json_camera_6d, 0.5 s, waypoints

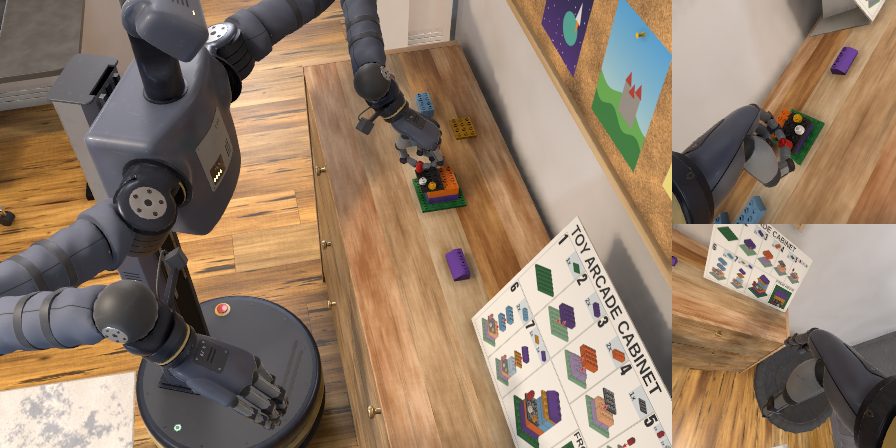R -132 230 1004, 4 64 77, 98 14 -17, 96, tips 15 -12 123, 21 106 124, 4 106 125, -13 107 122, -28 104 102. L 179 -119 1563, 8 66 75, -93 -22 29, 4, tips 18 -34 106, 18 -59 108, 7 -45 62, -10 -42 56, -22 -42 51. Base. Camera 1187, -4 -64 -77
{"right": {"position": [-0.132, 0.230, 1.004], "rotation": [0.218, -0.753, 0.620, 0.975, 0.141, -0.171], "gripper": 0.096, "thumb": [0.015, -0.012, 0.123], "index": [0.021, 0.106, 0.124], "middle": [0.004, 0.106, 0.125], "ring": [-0.013, 0.107, 0.122], "little": [-0.028, 0.104, 0.102]}, "left": {"position": [0.179, -0.119, 1.563], "rotation": [-0.353, 0.722, -0.594, -0.932, -0.216, 0.291], "gripper": 0.004, "thumb": [0.018, -0.034, 0.106], "index": [0.018, -0.059, 0.108], "middle": [0.007, -0.045, 0.062], "ring": [-0.010, -0.042, 0.056], "little": [-0.022, -0.042, 0.051]}, "base": [0.000, 0.000, 0.000]}

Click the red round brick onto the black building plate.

{"right": {"position": [-0.132, 0.230, 1.004], "rotation": [0.218, -0.753, 0.620, 0.975, 0.141, -0.171], "gripper": 0.096, "thumb": [0.015, -0.012, 0.123], "index": [0.021, 0.106, 0.124], "middle": [0.004, 0.106, 0.125], "ring": [-0.013, 0.107, 0.122], "little": [-0.028, 0.104, 0.102]}, "left": {"position": [0.179, -0.117, 1.564], "rotation": [-0.354, 0.722, -0.594, -0.932, -0.217, 0.291], "gripper": 0.000, "thumb": [0.019, -0.042, 0.101], "index": [0.020, -0.049, 0.103], "middle": [0.007, -0.045, 0.062], "ring": [-0.011, -0.042, 0.057], "little": [-0.021, -0.042, 0.051]}, "base": [0.000, 0.000, 0.000]}
